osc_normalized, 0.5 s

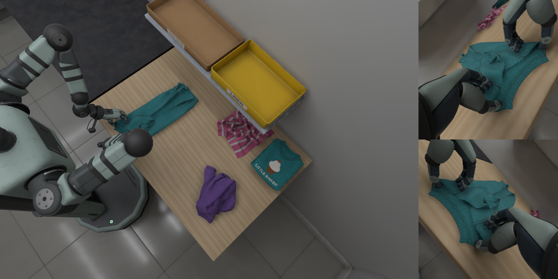R 345 -61 839, 1 16 -99, 97 23 5, 36, tips 12 15 104, 18 64 105, 3 64 105, -11 64 102. L 351 68 841, 1 -15 -99, -96 26 -5, 36, tips 13 -15 105, 17 -64 105, 3 -64 105, -11 -64 103. Base. Camera 360 -531 1963, 24 22 -95, 78 -63 6

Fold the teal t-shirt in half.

[-0.001, 0.001, -0.035, 0.000, 0.000, 0.000, 0.11, 0.000, 0.000, 0.000, 0.000, 0.000, 0.000, 0.000, 0.000, 0.000, 0.000, 0.000, 0.000, 0.000, -0.002, -0.030, 0.000, 0.000, 0.000, 0.11, 0.000, 0.000, 0.000, 0.000, 0.000, 0.000, 0.000, 0.000, 0.000, 0.000, 0.000, 0.000, 0.000, 0.000, 0.000]
